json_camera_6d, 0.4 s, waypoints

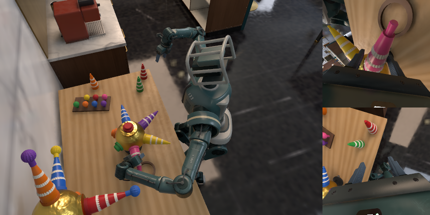R -3 -343 1561, -24 54 81, 65 -53 55, 66. L -136 289 1282, 26 -8 96, -81 53 26, 66. Base. Camera 1334, -1 -59 -81
{"right": {"position": [-0.003, -0.343, 1.561], "rotation": [-0.719, -0.658, 0.225, 0.652, -0.526, 0.546], "gripper": 0.066}, "left": {"position": [-0.136, 0.289, 1.282], "rotation": [0.527, 0.847, -0.071, -0.810, 0.526, 0.260], "gripper": 0.066}, "base": [0.000, 0.000, 0.000]}

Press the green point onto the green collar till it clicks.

{"right": {"position": [-0.003, -0.343, 1.561], "rotation": [-0.719, -0.658, 0.225, 0.652, -0.526, 0.545], "gripper": 0.066}, "left": {"position": [-0.147, 0.286, 1.239], "rotation": [0.522, 0.850, -0.069, -0.816, 0.521, 0.250], "gripper": 0.074}, "base": [0.000, 0.000, 0.000]}
